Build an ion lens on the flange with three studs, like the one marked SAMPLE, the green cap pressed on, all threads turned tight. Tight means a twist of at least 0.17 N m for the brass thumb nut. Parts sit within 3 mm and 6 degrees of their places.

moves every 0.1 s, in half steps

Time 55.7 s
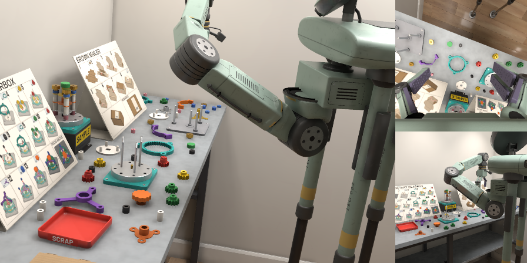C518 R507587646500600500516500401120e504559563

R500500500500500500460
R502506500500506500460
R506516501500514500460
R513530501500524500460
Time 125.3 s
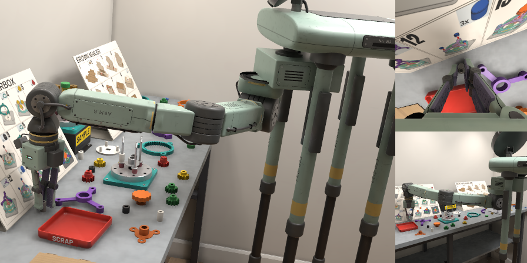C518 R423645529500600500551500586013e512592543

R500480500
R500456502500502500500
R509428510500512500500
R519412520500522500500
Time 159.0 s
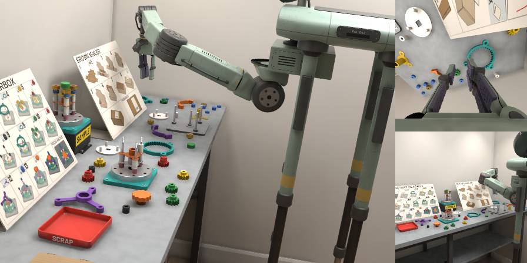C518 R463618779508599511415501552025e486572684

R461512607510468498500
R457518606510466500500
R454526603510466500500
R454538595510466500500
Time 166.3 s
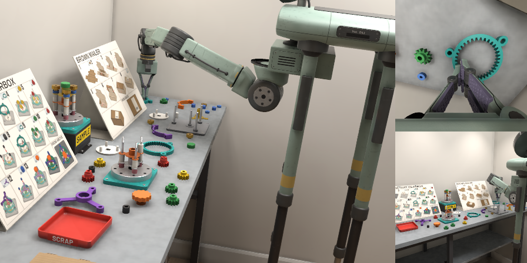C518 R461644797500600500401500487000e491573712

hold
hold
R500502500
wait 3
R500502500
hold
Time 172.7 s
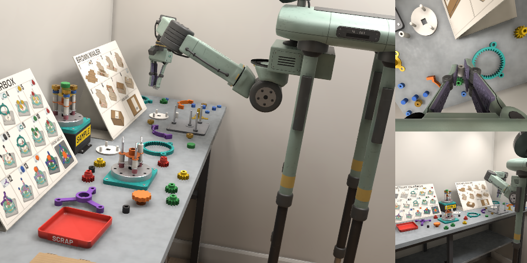C518 R473627780488598482415499553013e491566701

R545498471478528513500
R547504471479530515500e509482502
R543506474481530515500e499502502
R541508474481528517500e499504504
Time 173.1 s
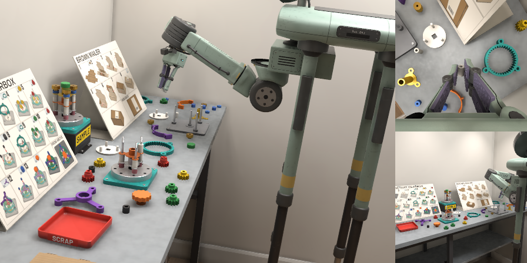C518 R483628774472592473429499570013e492563701

R538512477482528519500
R536514479482528521500
R534514480482526521500
R528516481484526520500
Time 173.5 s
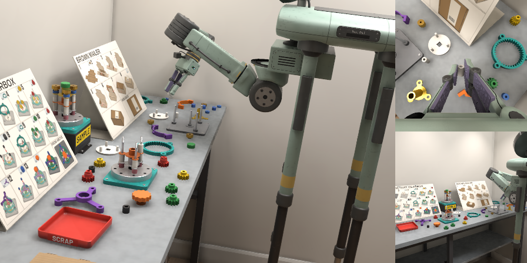C518 R490630770455584469443499582013e494560704

R525520482485526522500
R523522484487526524500e499514521
R522524487487526525500e493526522
R516526488489526525500
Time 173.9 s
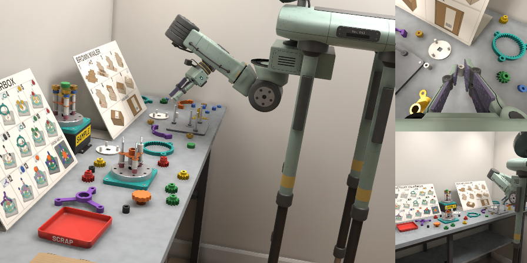C518 R495636766433569473463500593013e495562708

R514526489490526527500
R510522491492524527500
R508524492492524527500
R507522494494520520500
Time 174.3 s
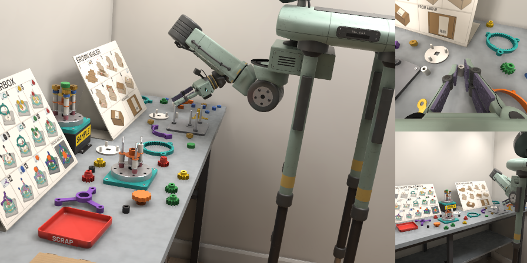C518 R497641764416552483480500598013e497563715

R503520495497512513500
R501516498
R500514500
R500506500500500500500
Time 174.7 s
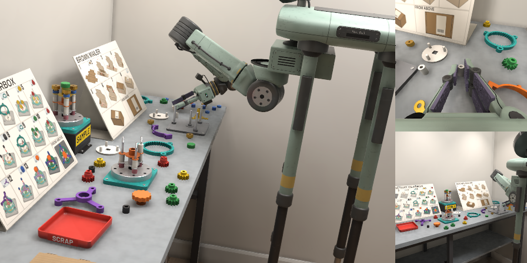C518 R497644764414549485483500599013e498565718

hold
hold
hold
R500500500500500500512
hold
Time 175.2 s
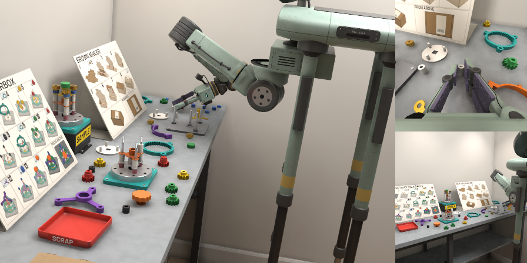C518 R497644764414549486484500599015e498565718

hold
hold
R500492500
R498476499
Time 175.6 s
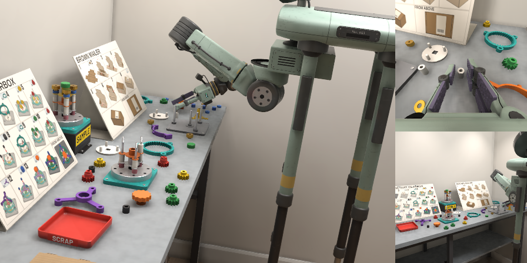C518 R497644764414549486484500599025e498564718

R496470499502500491500
R496480499503500479500
R496490499505500470500e473500436
R498496500506500466500e461526431
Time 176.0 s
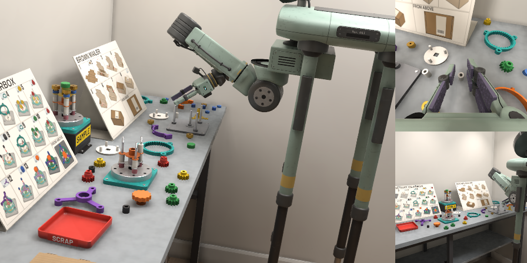C518 R497639764421560487484500599025e495561708

R498498500506500464500
R498500499506500464500
R498500499506500462500
R498500500506500462500
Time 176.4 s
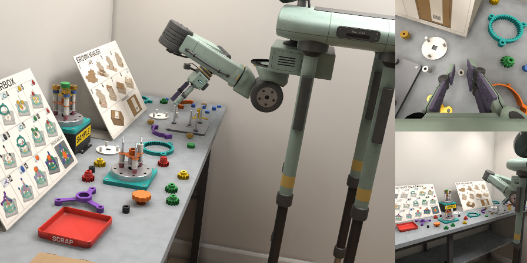C518 R496639764441580490484500599025e489566694

R498500500506500462500
R500498500506500464500
R500500498506500464500e481540453
R498500499508500463500
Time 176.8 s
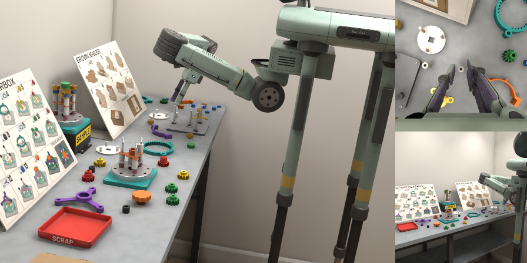C518 R496638764465594494484500599025e485573683

R498500500506500464500
R500500500506500464500e494524464
R500500500506500466500
R498498499504500472500
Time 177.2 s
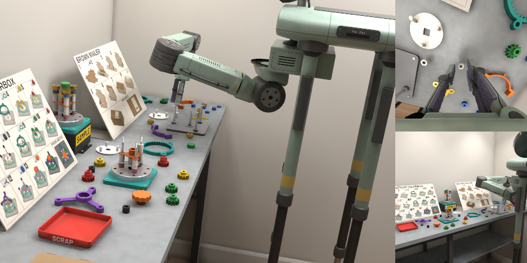C518 R496638763491600499484500599025e483580675

R498500500502500481500
hold
hold
hold
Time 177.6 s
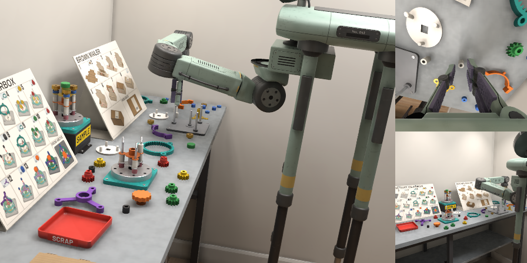C518 R496638763500600500484500599025e483582674

R500514500
R500528498
R500530498
R500524498500500500484
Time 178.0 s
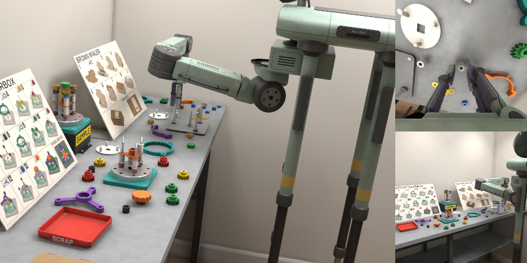C518 R496643763500600500484500599025e482584674

R500514500
R500506500
hold
hold
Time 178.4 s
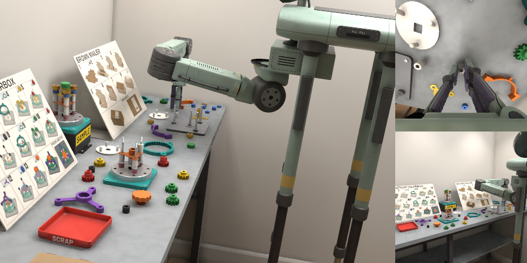C518 R496645763500600500484500599012e482585674

hold
hold
R500480500
R500458500
R498434492
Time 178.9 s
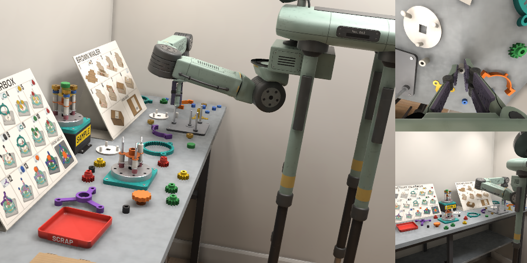C518 R496639763500600500484500599012e482583674

R496422481
R491424453
R485434425
R481450408e519496412
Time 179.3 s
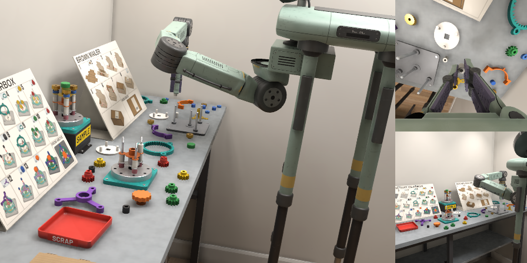C518 R493623751499600500484499599012e486576664

R479462398
R480472396
R480476394e545490399
R479480392e557482399
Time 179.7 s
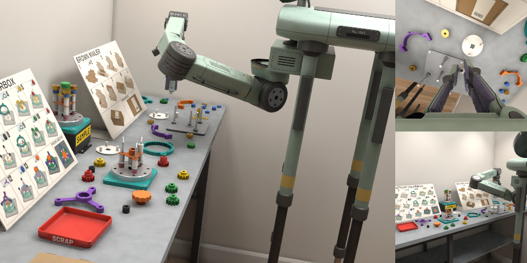C518 R489617729499600501484499599012e493576643

R479484392e557494407
R477486390500498498500e559506410
R478488394e569494416
R480490394e573492424
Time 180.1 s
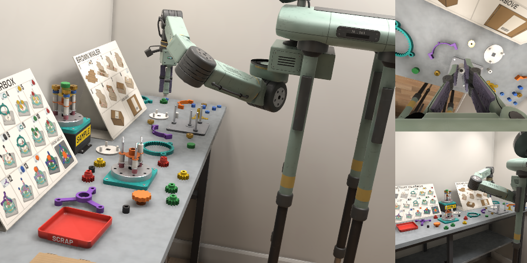C518 R485614708500600501483499599012e507575623

R480490394e576490431
R478492394e580488438
R478492394e576496446
R480494394e579490453
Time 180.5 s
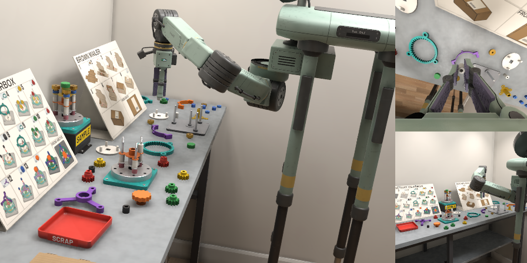C518 R480612683500600501483499599012e523574609

R479494392e573496461
R479494392e562506467
R479496392e564492475
R477498390e561492478
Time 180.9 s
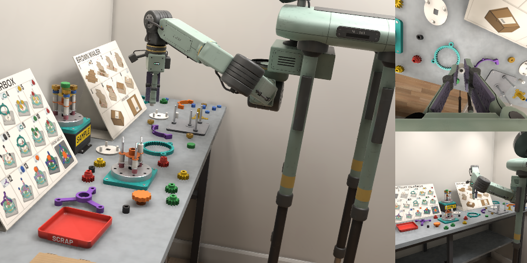C518 R475611659501600501483499599012e539573601

R478496394
R479498392
R480500396e539488493
R480500394e536478498
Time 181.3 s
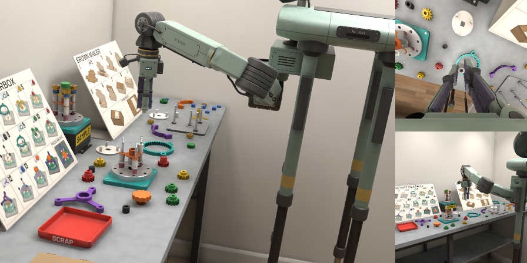C518 R471611639501600501483499599012e548574598

R478498394e521498495
R478500394
R478502396
R478504394
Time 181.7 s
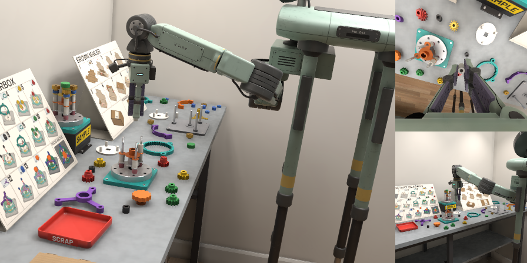C518 R466611612500600501483499599012e551575597

R478506394
R478508403
R480508412
R486510440
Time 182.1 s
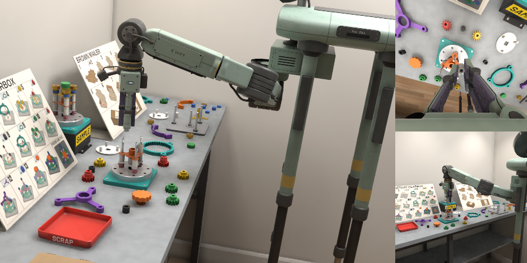C518 R462612592501600501483499599012e549577597

R491512463
R493506487
R495502497498498500500
hold
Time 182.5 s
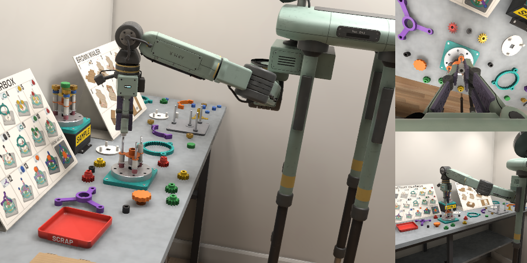C518 R461614589500600501482500598012e548578597

R500500500498500500500
hold
R498504500
R498510500
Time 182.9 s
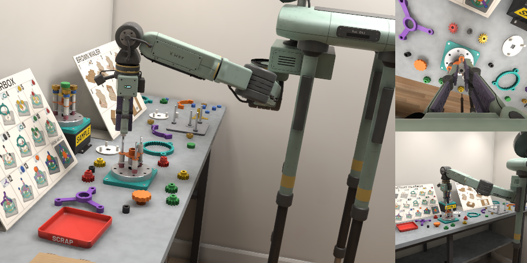C518 R461614589500600500483500598012e548578597

R499514502
R500520500e508494500
R500534500e510492500
R500546500e511508495
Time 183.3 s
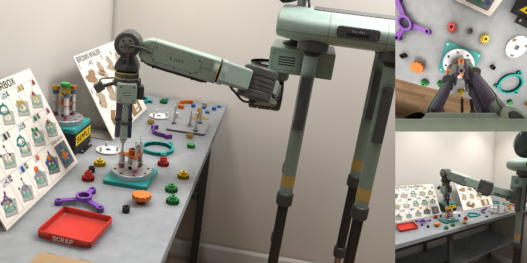C518 R461620589500600500483500598012e549577597

R500546500e506520492
R500536500500500500510e505516495
R500520500500500500507
R500508500
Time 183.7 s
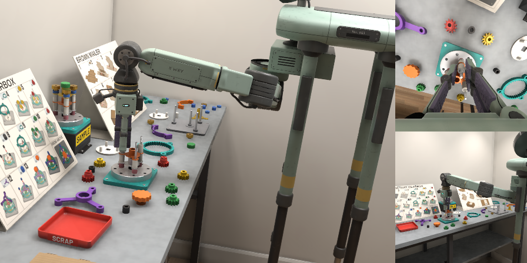C518 R461627589500600500483500598019e550580595

hold
hold
hold
R500480500
R500458500
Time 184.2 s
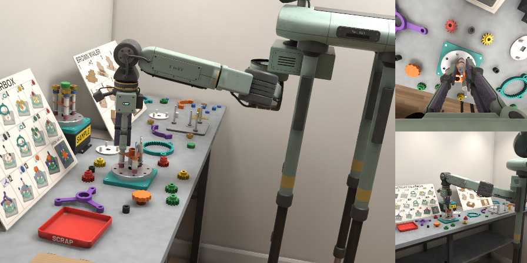C518 R461625589500600500483500598019e550580596

R500442500
R500440502
R506458509500506500500
R509482522500512500506
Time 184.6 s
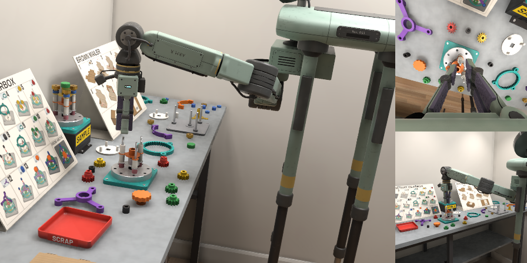C518 R462614591500600500486500599019e549574597

R512500553500518500500
R511510582500520500500
R509512601500522500500
R508510607502522500500
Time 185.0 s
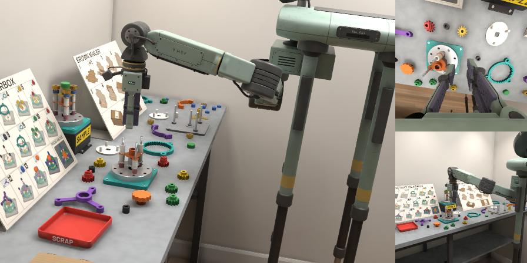C518 R464615605500600499499501600025e551574597

R507510611502522500500
R507510609502520500500
R507510609502520500500
R507510611502522500500
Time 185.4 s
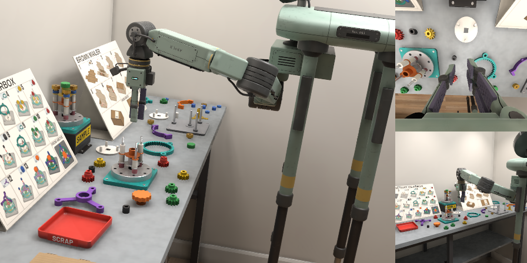C518 R466618632500600499516501599025e548573598

R507508611502522500500
R510508613502522500500
R509508609500520500500
R509508609500520500500
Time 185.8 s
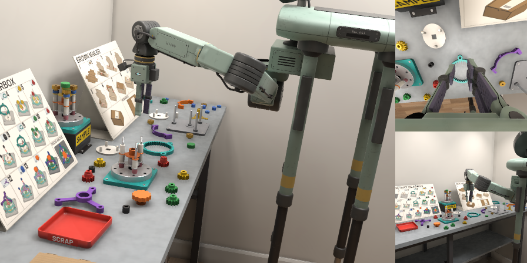C518 R467619656500600499532501595025e540572601

R511508610502520500500
R511508608502522500500
R513508610502522500500
R515508609502520500500
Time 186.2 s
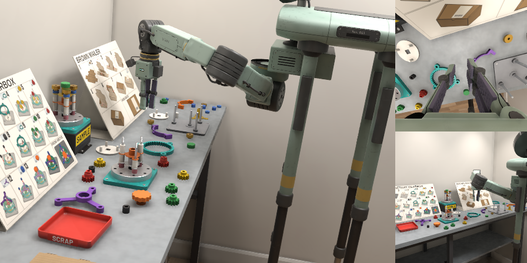C518 R470621680500600500547500589025e528569608

R515508609502520500500
R516508605500522500500
R519508609500522500500e426514554
R523508608502520500500e421532557
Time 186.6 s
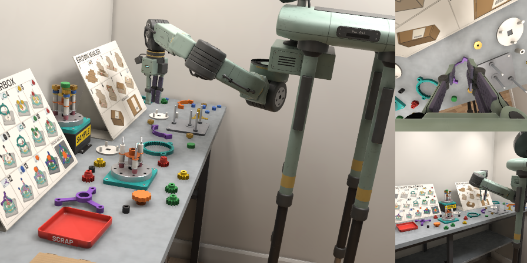C518 R473623700500600499558501581025e513569620

R525510609502522500500e428522564
R529510606502522500500
R532510603500520502500
R538514602500520502500
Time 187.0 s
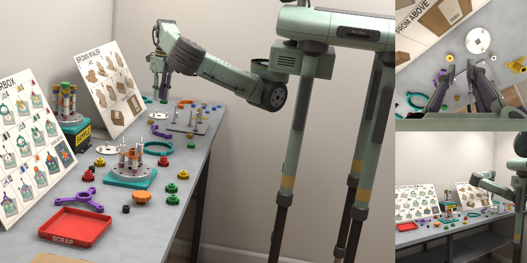C518 R481625726500600499572501570025e499570635

R547522596502522500500
R555530586502522500500
R559542558502520500500
R557552532502520500500
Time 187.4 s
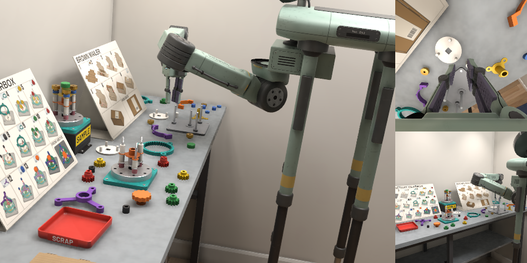C518 R493633742500600499582500558025e491571651

R539546508502516500500
R522532497502510500500
R509516496
hold
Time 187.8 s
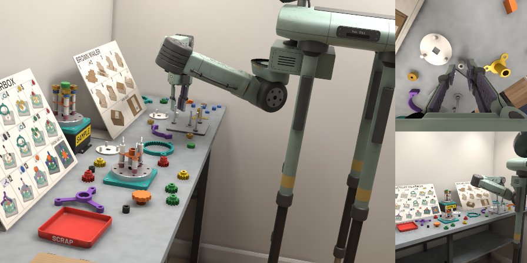C518 R497639742500600500585500552025e490574651

hold
R500512498
R500526498
R500528500
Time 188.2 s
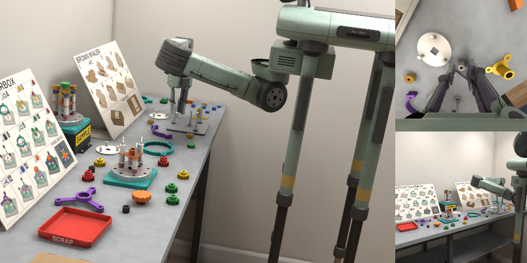C518 R497642741500600500585500552025e490575651

R500520500500500500484
R500512500
R500506500
R500502500
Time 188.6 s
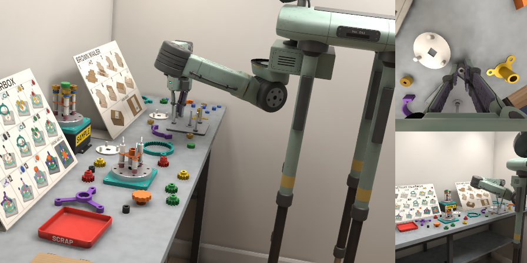C518 R497645742500600500585500552012e489576651

hold
hold
R500480500
R500456500500502500500
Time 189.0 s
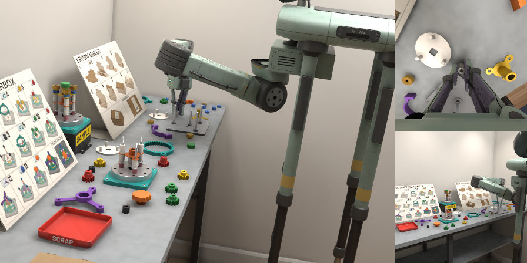C518 R497642742500600501585500552012e489576651

R500434500498504500500
R500420498498506500500
R495416489500508500500e514476489
R489416472500508500500e516484474
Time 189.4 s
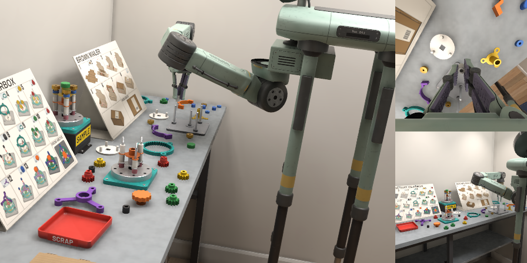C518 R496625740499600501588500548012e492569650

R487432442500508498500
R483446416500510498500
R480462396498510500500
R481476390498510500500
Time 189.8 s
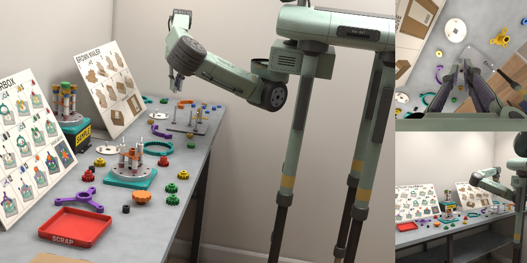C518 R492614721499600501591500542012e500570635

R481488390498510499500
R480492386498510499500e566520413
R482494385498510499500e579508416
R484496387498510500500e591500422
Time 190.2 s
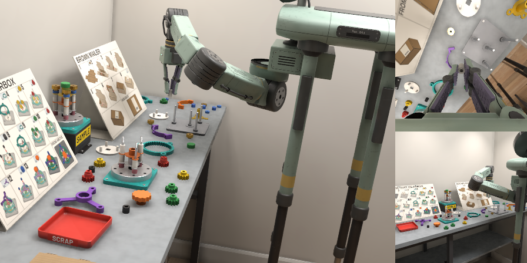C518 R488612697500600501594500535012e513574616

R484498385498510500500e595496431
R482498387498510500500e598488443
R482498387500508500500e592496452
R485500389500508500500e588496461
